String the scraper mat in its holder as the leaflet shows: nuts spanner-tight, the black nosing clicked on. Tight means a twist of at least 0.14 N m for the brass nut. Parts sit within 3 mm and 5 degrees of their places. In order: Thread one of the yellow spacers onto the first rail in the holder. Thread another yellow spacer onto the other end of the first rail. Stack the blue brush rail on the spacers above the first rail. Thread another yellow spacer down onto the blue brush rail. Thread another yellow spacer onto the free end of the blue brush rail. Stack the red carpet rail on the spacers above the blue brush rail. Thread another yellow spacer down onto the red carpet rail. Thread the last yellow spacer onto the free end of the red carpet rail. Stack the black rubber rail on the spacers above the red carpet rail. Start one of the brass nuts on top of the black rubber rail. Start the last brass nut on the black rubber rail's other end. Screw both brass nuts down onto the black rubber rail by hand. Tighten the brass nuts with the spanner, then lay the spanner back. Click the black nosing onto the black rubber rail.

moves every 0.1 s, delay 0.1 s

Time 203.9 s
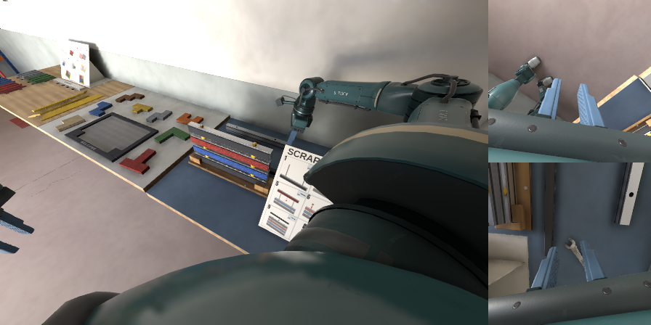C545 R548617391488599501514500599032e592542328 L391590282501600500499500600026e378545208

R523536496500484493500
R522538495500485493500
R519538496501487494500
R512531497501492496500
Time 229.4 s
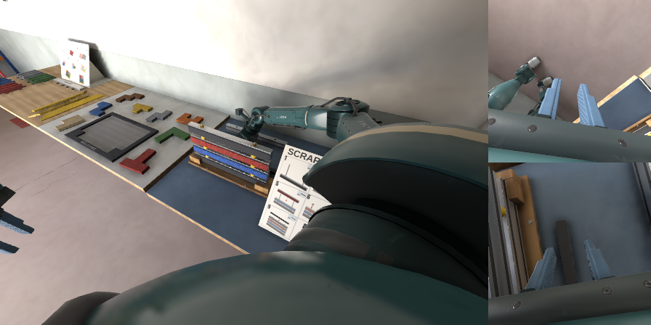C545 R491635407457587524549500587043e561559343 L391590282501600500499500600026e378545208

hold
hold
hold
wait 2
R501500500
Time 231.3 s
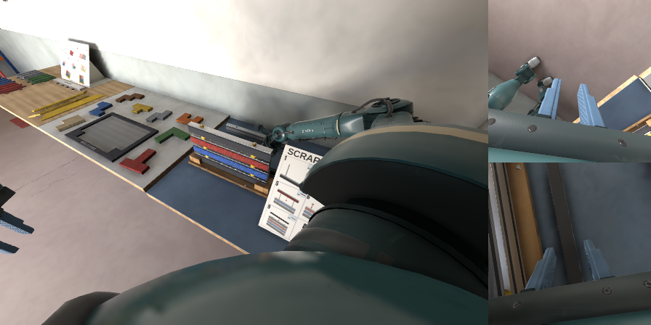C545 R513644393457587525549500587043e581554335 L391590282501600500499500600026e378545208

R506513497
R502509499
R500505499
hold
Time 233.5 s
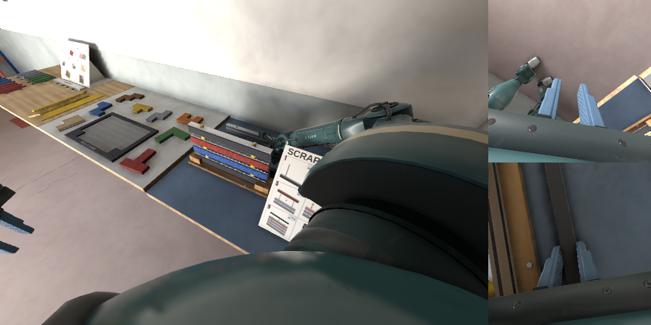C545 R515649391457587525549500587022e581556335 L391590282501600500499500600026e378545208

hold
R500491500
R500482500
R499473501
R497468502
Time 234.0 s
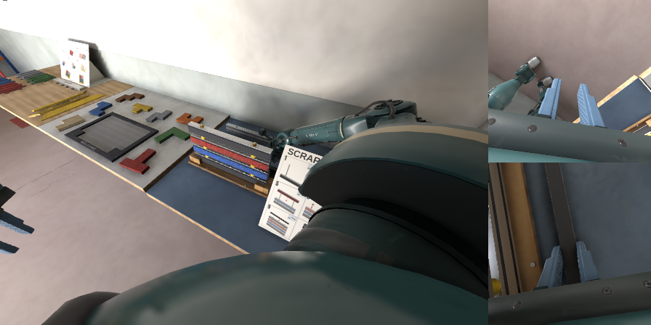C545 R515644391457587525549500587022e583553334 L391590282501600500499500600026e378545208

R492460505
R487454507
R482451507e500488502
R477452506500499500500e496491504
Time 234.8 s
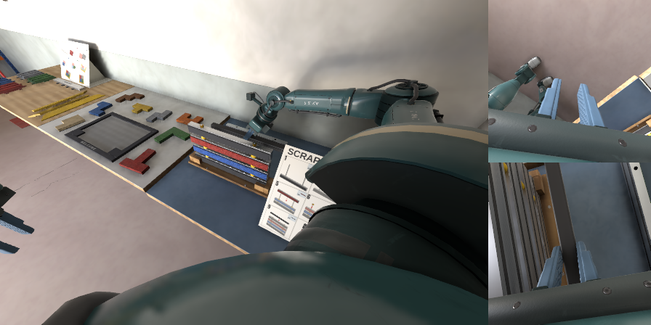C545 R500606394457587524549500587022e582544336 L391590282501600500499500600026e378545208

R466461486
R464464485
R460470483500499500500
R457477482
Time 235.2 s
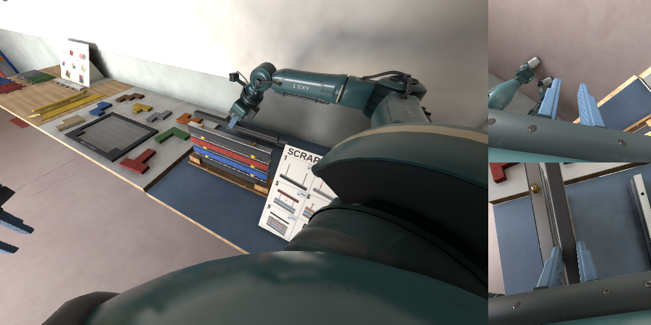C545 R487592389456587524548500588022e577543339 L391590282501600500499500600026e378545208

R456489484
R459500486500499501500
R471509491
R485512496
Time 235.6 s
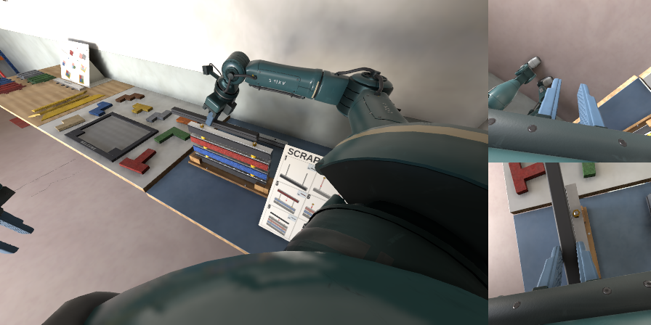C545 R467587381456587523547500588022e562545345 L391590282501600500499500600026e378545208

R495509498
hold
hold
hold
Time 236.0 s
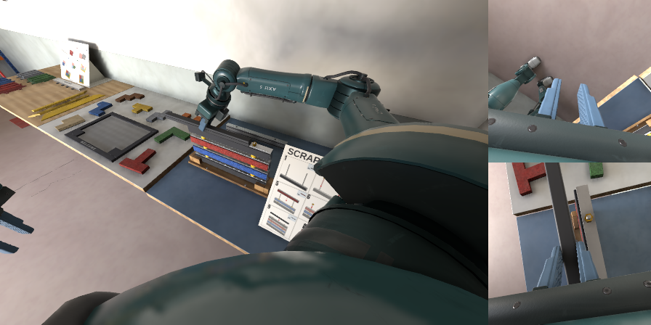C545 R464590381456587523547500588022e561546345 L391590282501600500499500600026e378545208

R508500501
R516500501
R521501501
R523501501
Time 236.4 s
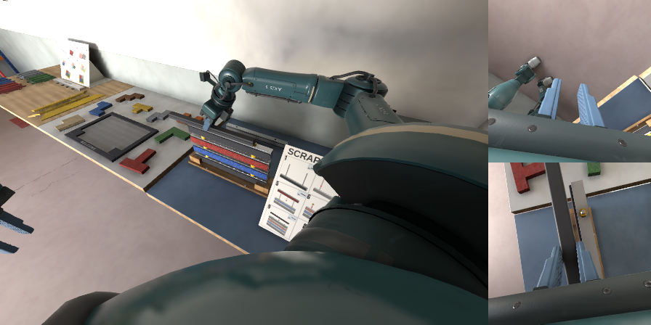C545 R469590381455586523547500588022e564546344 L391590282501600500499500600026e378545208

R525502500500501499500
R524502500
R521503501
R516504501
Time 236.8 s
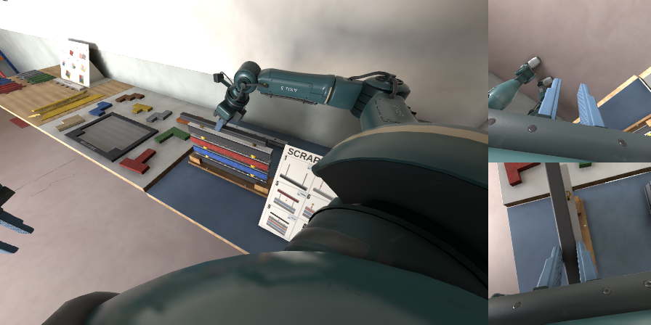C545 R479591381456587524547500588022e572545341 L391590282501600500499500600026e378545208

R510506500
R505507500
R503507500
R501507500
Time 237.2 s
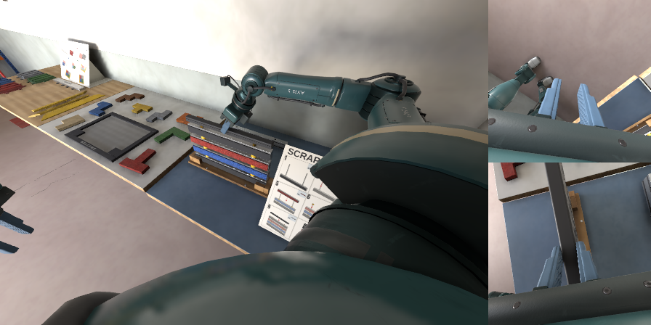C545 R483594382456587524547500588022e576545339 L391590282501600500499500600026e378545208

R500508500
R500507500
R500504500
hold
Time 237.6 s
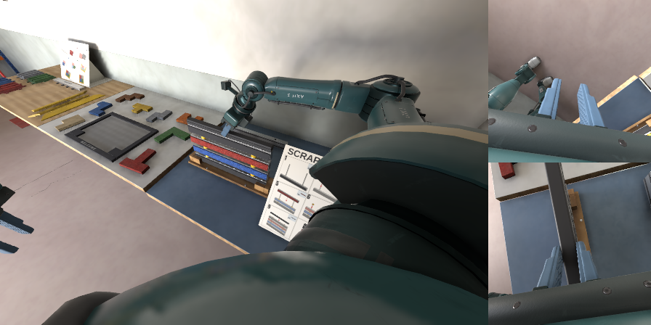C545 R483597382456587524547500588022e576545339 L391590282501600500499500600026e378545208

hold
R500504500
R500507500
R500510500
R500513501
hold
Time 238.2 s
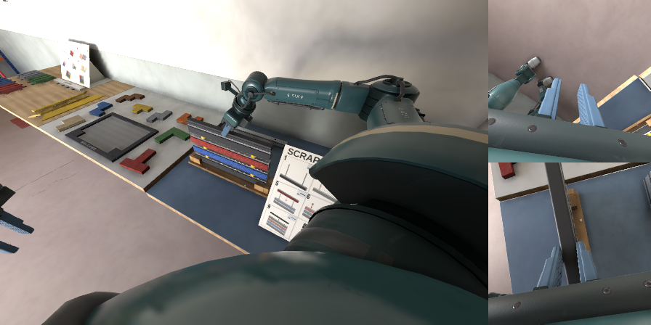C545 R483597382456586524547500588022e576546340 L391590282501600500499500600026e378545208

R500512500
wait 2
R500508500
R500505500
R500501500
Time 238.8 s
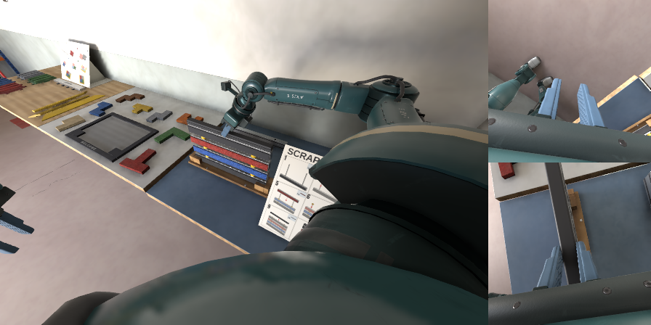C545 R483597382456587524547500588022e576546339 L391590282501600500499500600026e378545208

R500498500
R500497500
hold
hold
R500499500500500500500
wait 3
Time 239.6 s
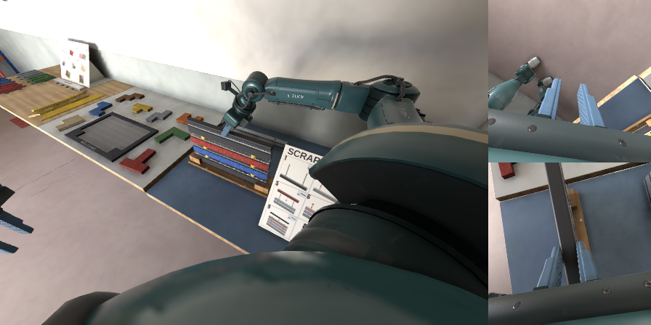C545 R483597382456587524547500588022e576546339 L391590282501600500499500600026e378545208

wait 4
R500500500500500500521
hold
hold
hold
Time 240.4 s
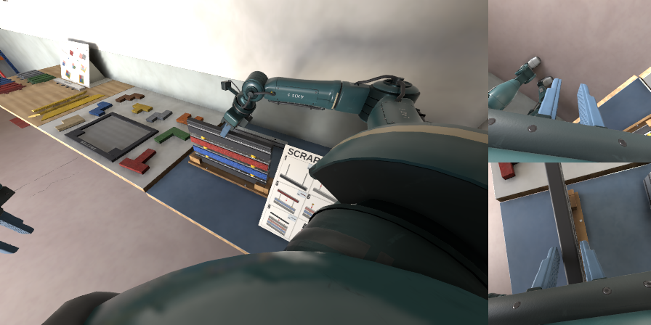C545 R483597382456586524547500588040e576546339 L391590282501600500499500600026e378545208

hold
hold
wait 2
R503493498
R506484496
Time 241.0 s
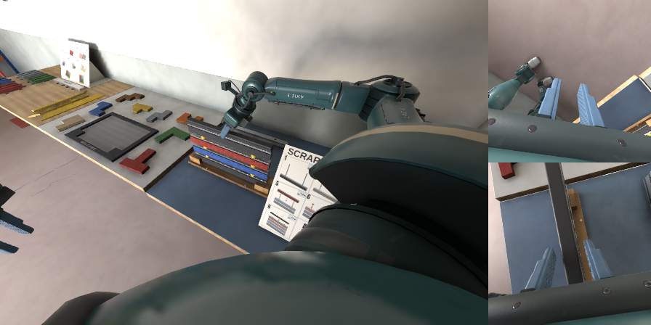C545 R483597382456587524547500588043e577545339 L391590282501600500499500600026e378545208

R509476494
R510473492
R513472485
R515473477
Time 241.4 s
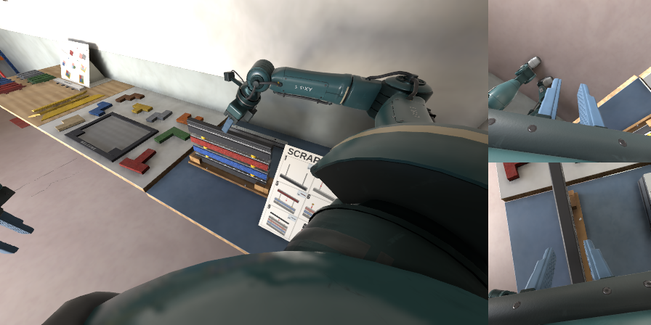C545 R486588379456586524547500588043e580543337 L391590282501600500499500600026e378545208

R515478471
R513484471
R510490477
R507494484
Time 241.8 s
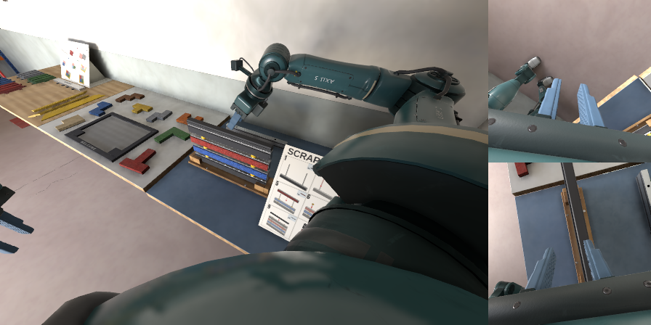C545 R493578368456586524548500588043e588540332 L391590282501600500499500600026e378545208

R503497492
hold
hold
hold
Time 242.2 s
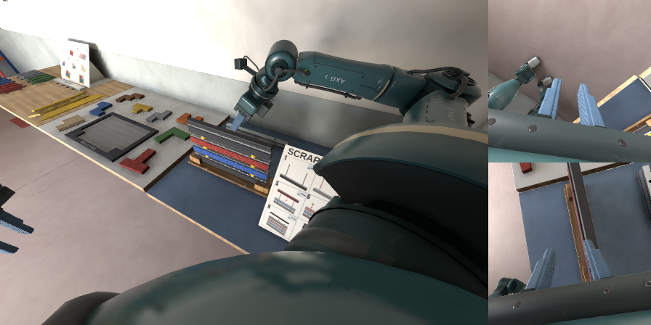C545 R495576364456587524548500588043e590539330 L391590282501600500499500600026e378545208

hold
hold
hold
hold
